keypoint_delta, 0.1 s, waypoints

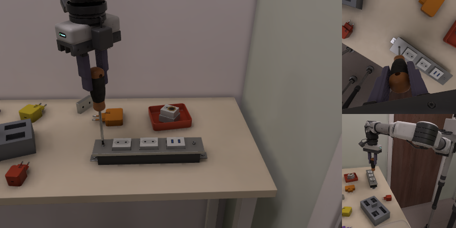R -146 278 567, -1 100 1, 62 0 79, 28. Base. Camera 474, 1 53 85, 100 -2 0

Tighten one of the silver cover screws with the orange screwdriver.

R502509501493500543511500461 B500500500
